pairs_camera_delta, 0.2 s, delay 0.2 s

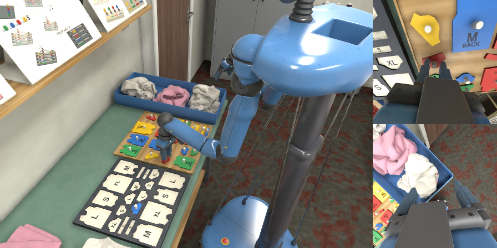R 217 -291 1807, -28 50 82, 80 -35 49, 94. L -102 160 1528, -2 79 61, 59 -48 64, 28. Base. Camera 1105, 2 -79 -62

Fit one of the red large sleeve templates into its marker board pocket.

L: position x=+0 y=+3 z=+2 rotation rx=+0.1 ry=-0.1 rz=+0.1 grip=-28
